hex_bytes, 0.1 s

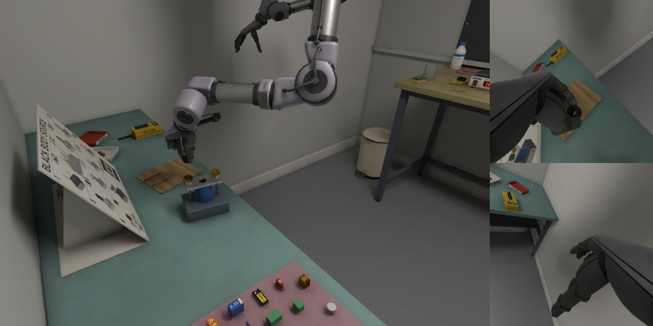R 12 270 1564, 0 100 0, -97 0 25, 96, tips 15 -12 123, 26 105 124, 5 106 125, -16 106 122, -40 102 103. L -194 460 829, -1 100 0, 54 0 -84, 22, tips 15 -27 124, 22 -63 126, 5 -64 125, -12 -43 56, -28 -40 51. Base. Camera 564, -1 51 86, 100 2 0

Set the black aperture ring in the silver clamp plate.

8008008008008008000008008008008008008008008008008008008008008008007EE90F7B37E17FF87EEC5800800800800800800800800800800800800800800800800800800
